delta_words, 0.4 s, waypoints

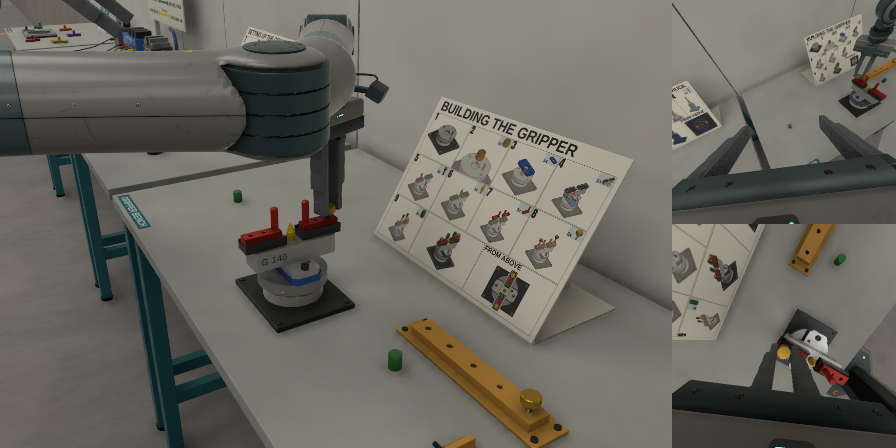R -13 400 903, 0 100 0, -62 0 -78, 23. L -418 159 1228, 74 66 14, 15 4 -99, 128. Base. Camera 1353, 0 43 90, 100 0 0

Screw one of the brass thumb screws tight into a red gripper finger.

R left 1 down 1 cw 39 open 15 L right 0 tipaway 0 B500500500
